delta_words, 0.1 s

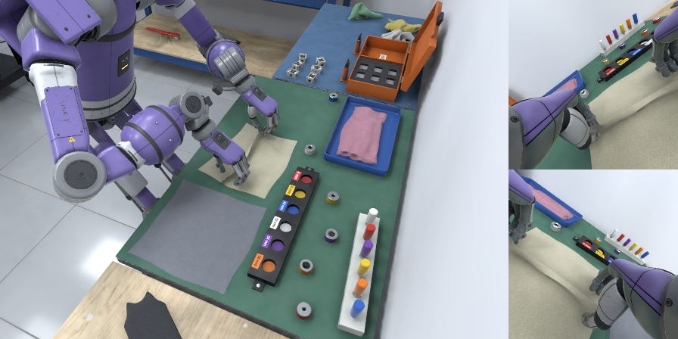R -62 707 652, 1 100 0, 89 -1 -46, 42, tips 14 18 124, 21 75 125, 3 75 125, -13 76 122. L 25 701 820, 3 100 -1, -90 3 44, 0, tips 16 -42 122, 20 -57 124, 4 -58 124, -12 -55 122. Base. Camera 731, 0 73 68, 100 0 0

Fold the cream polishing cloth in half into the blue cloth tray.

R down 6t500500500i500500500m500499500r500500500 L right 0 close 1t500498499i500502499m500500500r500500500
